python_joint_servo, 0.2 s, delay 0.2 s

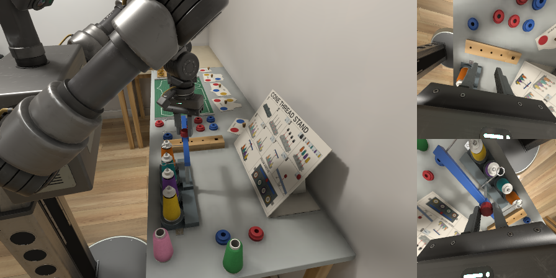R joints 130 4 -109 118 -57 28 -31, 394 -29 261, 0 0 -100, -84 55 0, 27. L joints 127 35 -117 125 -69 22 82, 439 240 242, 0 0 -100, 100 -9 0, 38. Torso joints 697. Base. Camera 291 -661 675, 22 79 -57, 96 -27 1
right.servo_j([2.263, 0.066, -1.907, 2.062, -0.989, 0.482, -0.543])
right.gripper.move(0.027)
left.servo_j([2.211, 0.606, -2.037, 2.182, -1.210, 0.380, 1.430])
left.gripper.move(0.038)
torso.move(0.697)
base.move(0.000, 0.000, 0.000)

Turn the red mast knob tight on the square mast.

right.servo_j([2.220, 0.078, -1.855, 2.059, -1.055, 0.469, 0.368])
right.gripper.move(0.000)
left.servo_j([2.209, 0.605, -2.038, 2.182, -1.209, 0.377, 1.430])
torso.move(0.698)
